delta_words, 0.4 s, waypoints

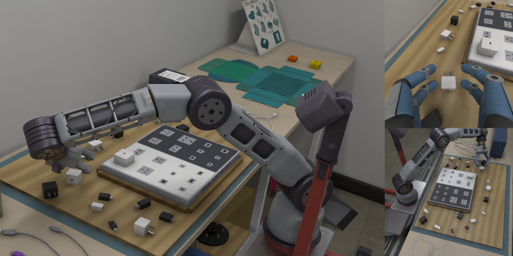R -241 709 1136, 12 67 73, 99 -1 -15, 48, tips 19 -32 146, 18 32 146, -18 32 147, -18 -32 146. Base. Camera 789, 5 45 89, 99 -11 0

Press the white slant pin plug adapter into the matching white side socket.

R left 2 down 10 tipaway 0 close 6t500504500i500496500m500495500r500504499 B500500500
